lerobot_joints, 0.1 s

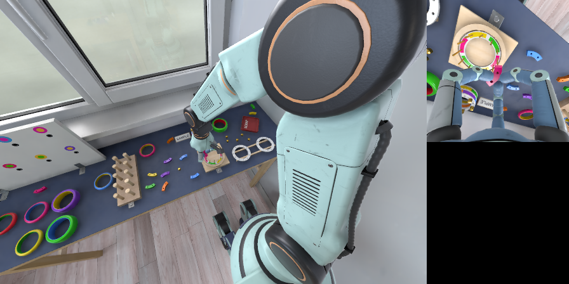R joints -15 11 123 -4 36 -72, 353 101 73, 0 1 -100, 0 100 1, 11, tips 0 -17 132, 10 7 131, -10 7 131. Torso joints 183. Base. Camera 43 182 640, 51 -22 -83, -39 -92 0
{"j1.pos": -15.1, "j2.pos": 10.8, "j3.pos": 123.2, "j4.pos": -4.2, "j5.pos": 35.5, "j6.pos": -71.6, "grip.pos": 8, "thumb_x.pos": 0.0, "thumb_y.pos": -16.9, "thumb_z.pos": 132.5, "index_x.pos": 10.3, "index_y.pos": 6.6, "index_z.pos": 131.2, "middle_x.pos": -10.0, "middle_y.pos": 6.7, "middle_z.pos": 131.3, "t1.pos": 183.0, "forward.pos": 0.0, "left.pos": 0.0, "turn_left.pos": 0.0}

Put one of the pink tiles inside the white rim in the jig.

{"j1.pos": -14.9, "j2.pos": 11.6, "j3.pos": 123.3, "j4.pos": -4.5, "j5.pos": 35.0, "j6.pos": -69.4, "grip.pos": 0, "thumb_x.pos": 0.0, "thumb_y.pos": -11.0, "thumb_z.pos": 128.8, "index_x.pos": 10.3, "index_y.pos": 1.5, "index_z.pos": 129.8, "middle_x.pos": -11.0, "middle_y.pos": 1.9, "middle_z.pos": 130.3, "t1.pos": 183.0, "forward.pos": -0.1, "left.pos": 0.2, "turn_left.pos": 0.0}
